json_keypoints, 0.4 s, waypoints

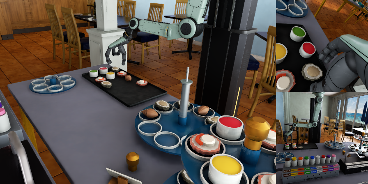R 272 -478 65, 0 0 -100, 62 -79 0, 70, tips 19 12 149, 31 100 150, 9 100 150, -13 48 79. Base. Camera 996 720 517, -54 -73 -43, -80 59 1
{"arm": {"points": [271.9, -478.6, 184.7, 244.9, -443.1, 64.6, 300.1, -513.6, 64.8], "thumb": [19.2, 11.7, 148.9], "index": [31.0, 100.5, 150.2], "middle": [8.5, 100.4, 150.2], "ring": [-13.3, 48.4, 79.3]}, "base": [0.0, 0.0, 0.000]}

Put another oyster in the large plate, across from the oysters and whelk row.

{"arm": {"points": [277.1, -477.8, 175.5, 252.6, -446.9, 55.5, 302.6, -508.5, 55.6], "thumb": [19.2, 16.7, 148.8], "index": [31.0, 95.5, 150.2], "middle": [8.5, 94.1, 150.2], "ring": [-13.3, 48.5, 79.2]}, "base": [-0.1, 0.0, 0.000]}
